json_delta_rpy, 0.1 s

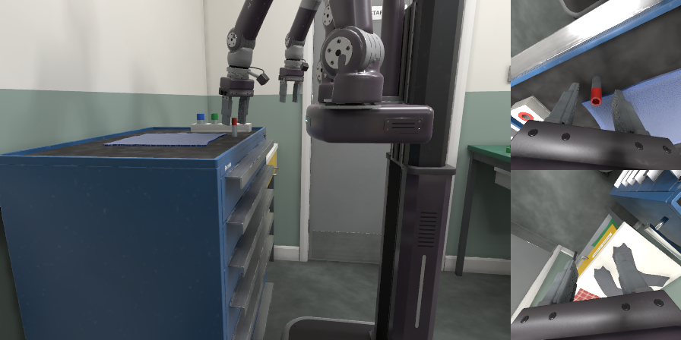R 223 -432 1070, 10 -9 -99, 71 70 1, 60. L 367 -32 1011, 14 -10 -99, 59 81 0, 52. Base. Camera 154 925 1071, 15 -97 -21, -99 -15 -1

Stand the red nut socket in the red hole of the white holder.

{"left": {"position": {"x": 0.4, "y": -0.2, "z": -1.4}, "grip": 0.14}}
